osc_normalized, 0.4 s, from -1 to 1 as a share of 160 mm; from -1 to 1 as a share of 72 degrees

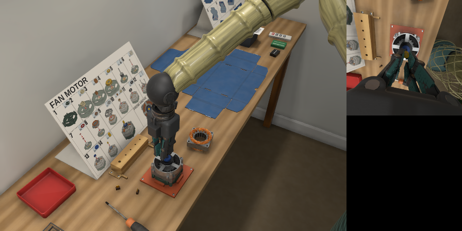R 643 -268 143, 0 1 -100, -98 17 0, 12. Camera 277 323 921, 36 -64 -68, -87 -50 0

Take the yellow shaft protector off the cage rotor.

[-0.019, 0.072, 0.126, -0.005, -0.003, 0.084, 1.00]
